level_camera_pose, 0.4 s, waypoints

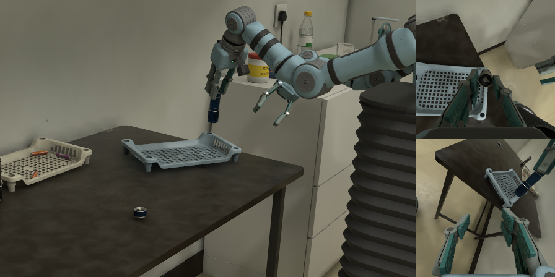R 208 494 1981, -54 57 -62, -80 -57 17, 60. L 50 402 1853, -19 87 46, 85 -9 53, 27. Camera 1314, 2 28 96, 100 -6 0
R552624745446557438420443517060 L512600713481587546585491553027

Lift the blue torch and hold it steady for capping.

R544618740432539438429447546060 L515600720483586549589491546019
